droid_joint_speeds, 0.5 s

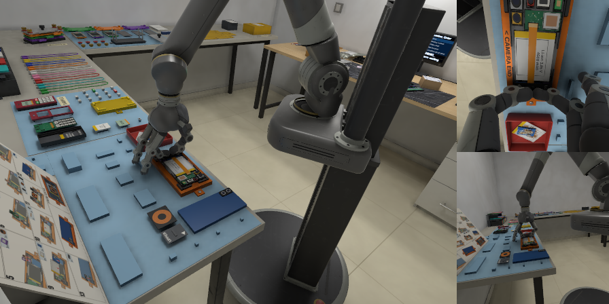R joints -27 26 9 122 -16 36 -29, 430 257 29, 1 2 -100, 50 86 2, 0, tips 0 -13 157, 30 95 176, 0 9 159, -30 95 177. Torso joints 703. Base. Camera 47 863 534, 25 -79 -56, -92 -37 10

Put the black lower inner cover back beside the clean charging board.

[0.00, -0.03, 0.01, 0.01, 0.00, 0.02, -0.01, 0.90, 0.000, -0.018, -0.001, 0.000, 0.033, -0.018, 0.000, 0.020, 0.001, 0.000, 0.033, -0.017, 0.001, 0.000, 0.000, 0.000]
